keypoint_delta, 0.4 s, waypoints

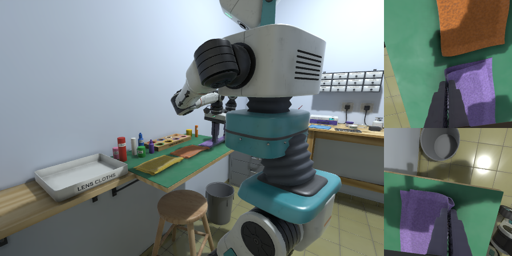R 216 292 1133, -13 99 0, 79 10 -60, 3. L 132 292 1023, -1 99 16, -79 -11 60, 4. Base. Camera 336, 0 21 98, 100 1 0

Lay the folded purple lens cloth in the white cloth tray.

R453390510485495510490499503 L446389513490496511495500504 B500500500
